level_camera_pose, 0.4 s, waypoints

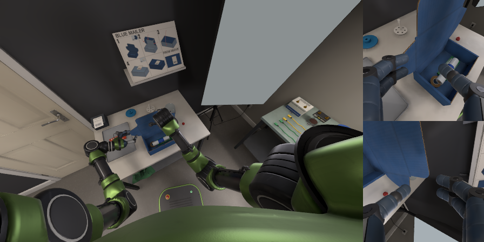R -127 646 459, -24 55 80, -16 -84 52, 40, tips 0 -29 145, 12 28 147, -12 28 147. L -342 754 374, 34 53 78, 92 0 -40, 46, tips 0 32 146, 12 -31 147, -12 -31 146. Base. Camera 1013, 0 84 54, 100 0 0
R468662365476555580484416552040t500500500i500500500m500500500 L415689343534553578592500460046t500500500i500500500m500500500 B500500500

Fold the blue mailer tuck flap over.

L414688343534553578592500460046 B547452586
